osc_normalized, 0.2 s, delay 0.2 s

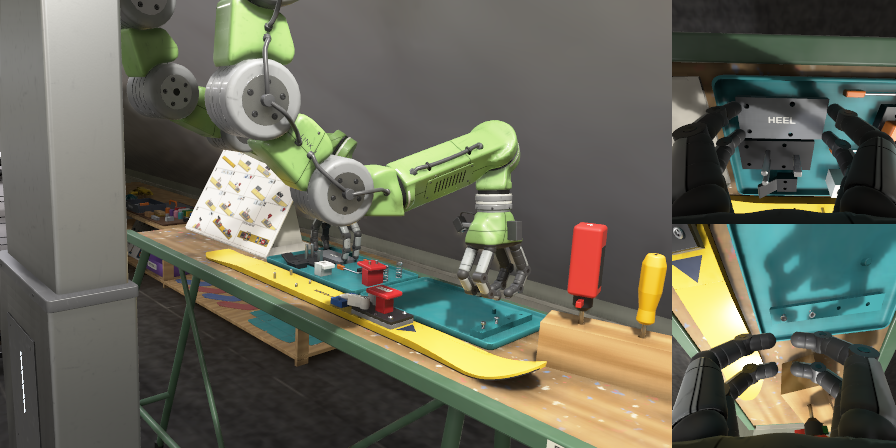R 479 -324 934, -3 -13 -99, 99 -13 -1, 14, tips 18 -15 130, 18 15 130, -18 14 130, -18 -15 130. L 597 220 886, 0 0 -100, -1 -100 0, 96, tips 18 56 147, 18 -56 147, -18 -56 147, -18 56 147. Base. Camera -359 -856 1249, 65 73 -20, 75 -66 4

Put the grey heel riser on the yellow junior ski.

[0.000, 0.000, 0.000, 0.000, 0.000, 0.000, 0.78, 0.000, 0.000, 0.000, 0.000, 0.000, 0.000, 0.000, 0.000, 0.000, 0.000, 0.000, 0.000, 0.000, 0.002, -0.004, 0.000, 0.000, 0.000, -0.80, 0.000, 0.000, 0.000, 0.000, 0.000, 0.000, 0.000, 0.000, 0.000, 0.000, 0.000, 0.000, 0.000, 0.000, 0.000]
